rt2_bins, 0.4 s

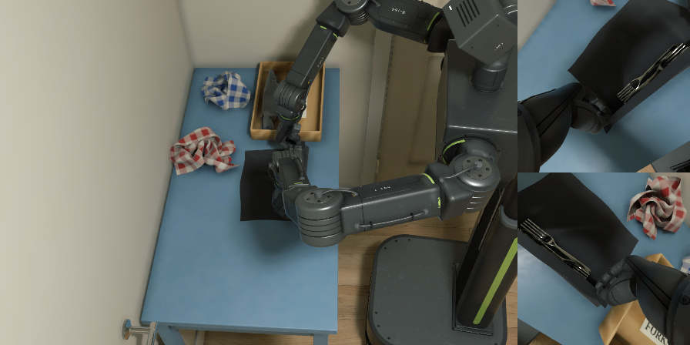R 478 -103 822, -55 -6 -83, 83 9 -56, 0, tips 13 39 102, 18 45 105, 4 45 105, -11 41 102, -23 43 92. L 449 97 821, -55 -6 -83, -82 -10 56, 0, tips 13 -39 102, 18 -48 105, 3 -45 104, -11 -43 102, -24 -44 92. Base. Camera 271 971 2154, 18 -58 -79, -98 -20 -8

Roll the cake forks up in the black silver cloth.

0 137 129 122 127 143 128 255 128 128 128 128 128 128 128 128 128 128 128 128 128 128 128 135 129 123 125 144 128 255 128 128 128 128 128 128 128 128 128 128 128 128 128 128 128 128 128 128
